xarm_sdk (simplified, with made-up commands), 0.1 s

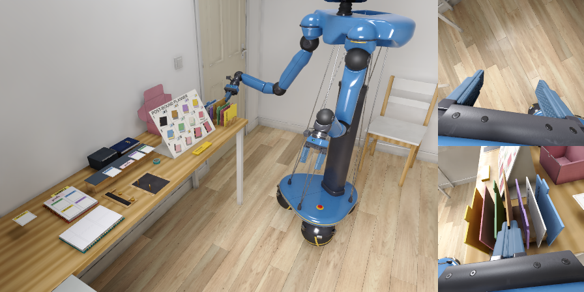R 554 -457 133, 66 53 -53, 63 -78 0, 2. L 444 457 142, 39 25 -89, 10 -97 -23, 94. Base. Camera 1151 1416 919, -24 -83 -51, -95 29 -4
right.set_servo_cartesian([554.1, -456.7, 133.2, -179.8, -57.7, 38.8])
right.set_gripper_position(17)
left.set_servo_cartesian([444.1, 456.6, 142.0, -165.4, -23.4, -0.2])
left.set_gripper_position(850)
base.move(0.0, 0.0, 0.0)

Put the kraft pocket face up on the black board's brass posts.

right.set_servo_cartesian([554.1, -456.0, 187.3, -180.2, -57.8, 39.3])
right.set_gripper_position(0)
left.set_servo_cartesian([443.9, 456.8, 141.9, -165.4, -23.4, -0.2])
base.move(0.0, -0.1, 0.0)
